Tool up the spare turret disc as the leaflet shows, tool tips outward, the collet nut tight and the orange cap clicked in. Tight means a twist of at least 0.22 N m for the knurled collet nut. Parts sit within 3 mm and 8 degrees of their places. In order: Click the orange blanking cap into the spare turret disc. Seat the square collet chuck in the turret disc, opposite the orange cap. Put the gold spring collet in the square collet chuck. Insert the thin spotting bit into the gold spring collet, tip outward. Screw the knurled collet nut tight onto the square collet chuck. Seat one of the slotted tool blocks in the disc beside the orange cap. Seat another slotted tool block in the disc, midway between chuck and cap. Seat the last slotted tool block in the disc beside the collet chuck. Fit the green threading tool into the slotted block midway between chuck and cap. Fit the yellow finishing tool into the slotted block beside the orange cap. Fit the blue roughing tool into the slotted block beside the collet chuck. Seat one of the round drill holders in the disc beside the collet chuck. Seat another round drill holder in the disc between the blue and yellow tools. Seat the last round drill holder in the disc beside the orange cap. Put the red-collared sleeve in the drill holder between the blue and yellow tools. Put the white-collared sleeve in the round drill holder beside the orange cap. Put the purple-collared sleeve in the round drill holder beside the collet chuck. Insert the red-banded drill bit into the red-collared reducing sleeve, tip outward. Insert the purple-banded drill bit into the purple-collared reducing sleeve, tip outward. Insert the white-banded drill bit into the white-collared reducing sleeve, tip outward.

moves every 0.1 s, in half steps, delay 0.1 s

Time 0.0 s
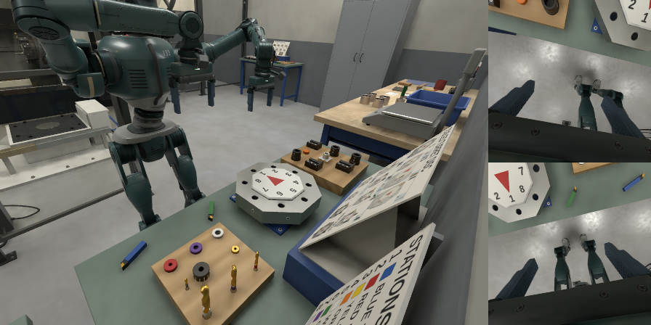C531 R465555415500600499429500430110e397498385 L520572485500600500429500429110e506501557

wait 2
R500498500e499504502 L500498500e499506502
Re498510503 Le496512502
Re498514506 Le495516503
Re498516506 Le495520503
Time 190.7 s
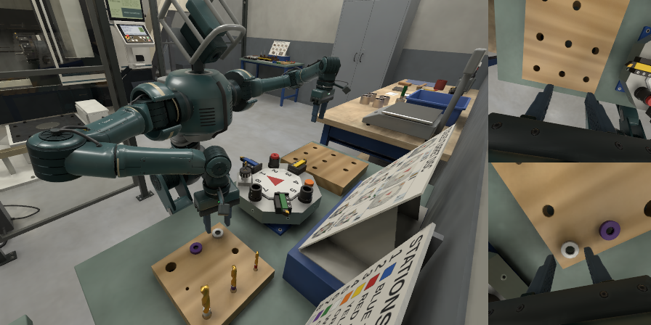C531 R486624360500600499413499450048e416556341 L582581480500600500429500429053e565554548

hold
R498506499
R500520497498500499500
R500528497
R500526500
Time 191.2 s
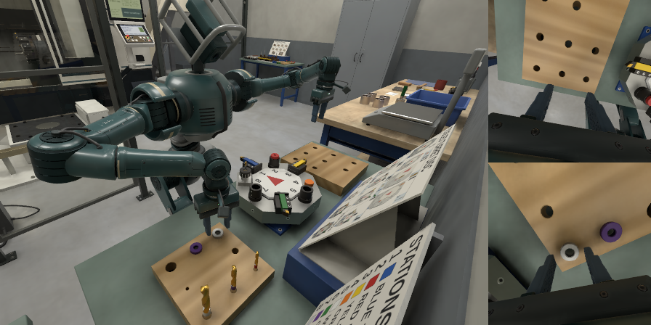C531 R486626360500600499413499450048e416557341 L582581480500600500429500429053e565554548

R500518500
R500512500
R500506500
hold
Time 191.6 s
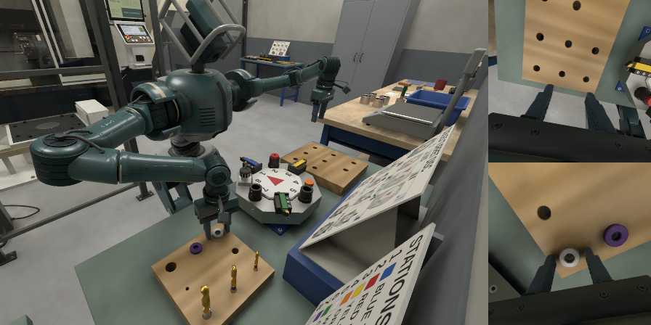C531 R486630360500600499413499450048e416558341 L582581480500600500429500429053e565554548

hold
R500500500500500500460
R500500500500500500460
R500500500500500500460
R500500500500500500464
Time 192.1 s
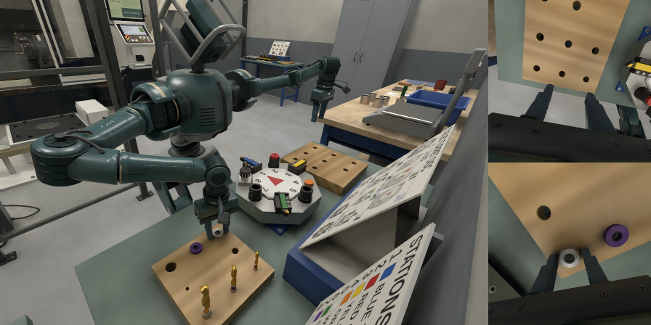C531 R486630360500600498413499450036e416558341 L582581480500600500429500429053e565554548

hold
hold
R500498500
R500480500
R502458501
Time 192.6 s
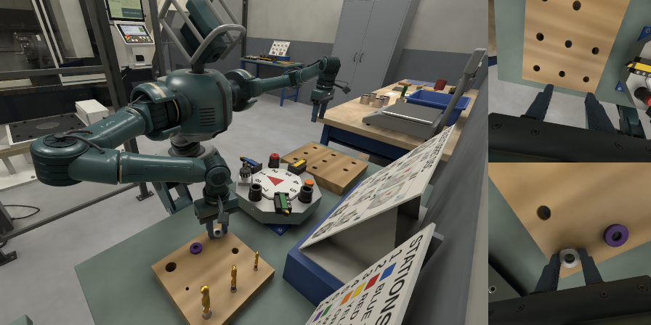C531 R486629360500600499413499450033e416558341 L582581480500600500429500429053e565554548

R506442502
R516434505
R546434519
R577440531e589460494
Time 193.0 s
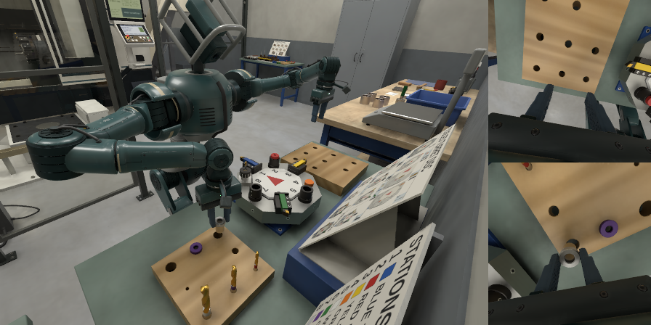C531 R489617361501600499413500451033e416555341 L582581480500600500429500429053e565554548

R598448540
R607452545
R610454545500500500500
R610456545
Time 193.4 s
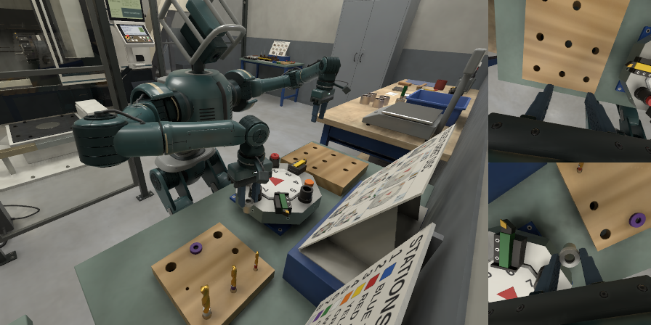C531 R510606370500600499413499450033e439548341 L582581480500600500429500429053e565554548

R612456546
R610456545e608474548
R610460545e603476557
R609466543e595482563
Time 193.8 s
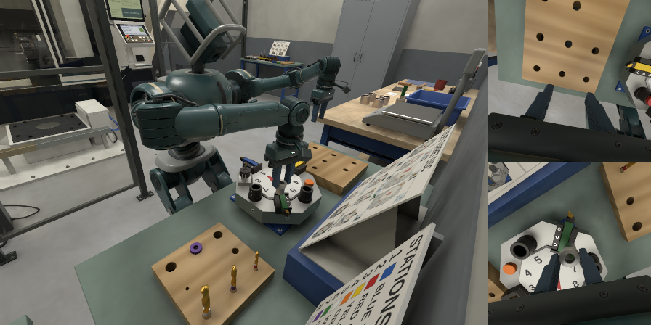C531 R534596380499600499413499451033e463542350 L582581480500600500429500429053e565554548

R595484538
R576500530
R547516517
R523520506
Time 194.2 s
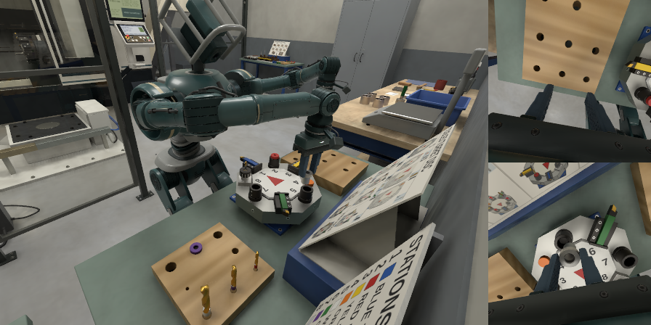C531 R553594388499600499413499451033e482541363 L582581480500600500429500429053e565554548

R507518501
R503514500
hold
hold
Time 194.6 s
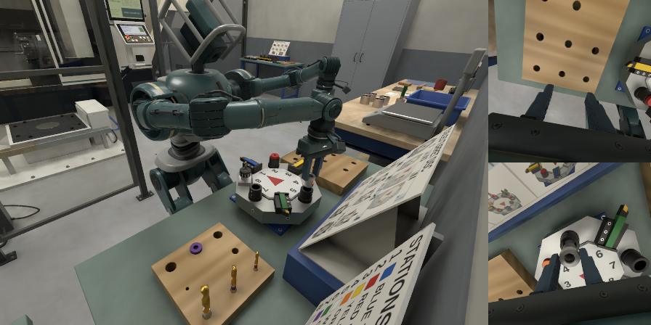C531 R555597389500600499413499450033e484543365 L582581480500600500429500429053e565554548

hold
hold
hold
R498498499
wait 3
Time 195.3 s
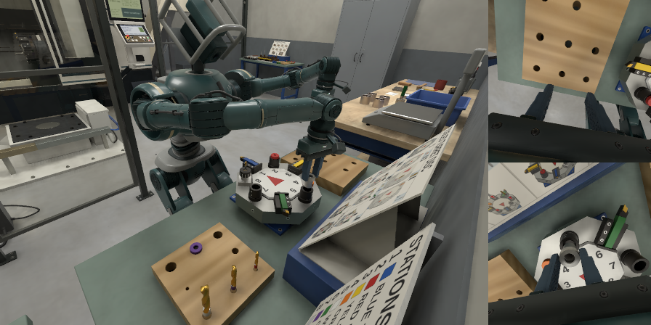C531 R555597389500600499413499450033e484543365 L582581480500600500429500429053e565554548

R501508498
R501516498
R500518500
R500518500
R500524500
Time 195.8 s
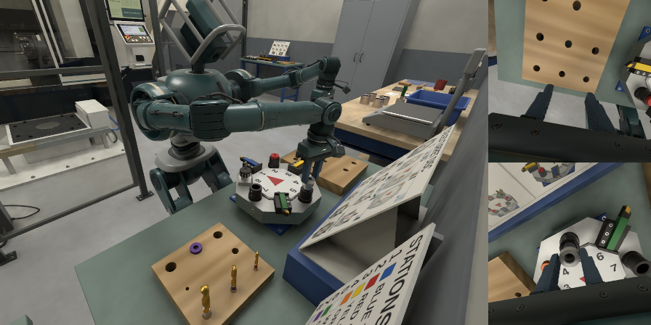C531 R555600388500600499413499450033e484544365 L582581480500600500429500429053e565554548

R500530500
R500526500
R500518500
R500512500
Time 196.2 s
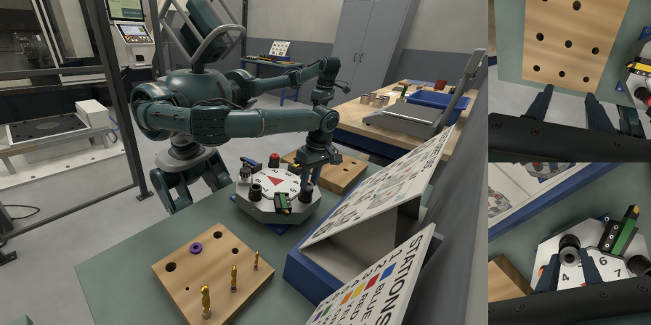C531 R555605389500600499413499450033e485547364 L582581480500600500429500429053e565554548

R500508500
hold
hold
R500502500500500500515
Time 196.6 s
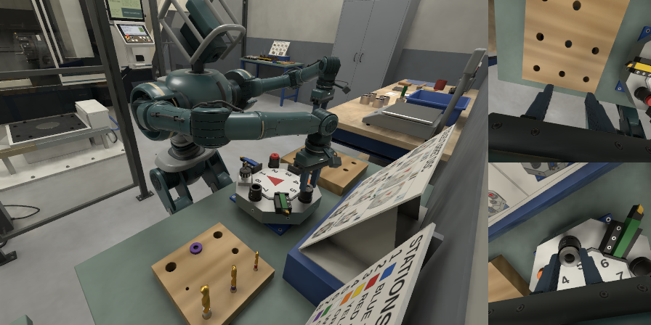C531 R555607389500600499413499450033e485548364 L582581480500600500429500429053e565554548

hold
hold
hold
R500490500
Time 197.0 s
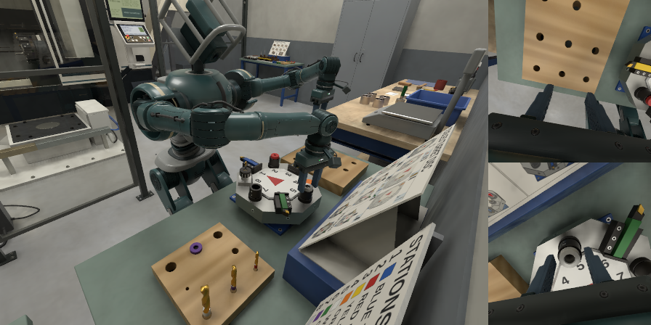C531 R555607389500600499413499450048e485548364 L582581480500600500429500429053e565554548

R498472499
R485460493
R463458483
R437472467
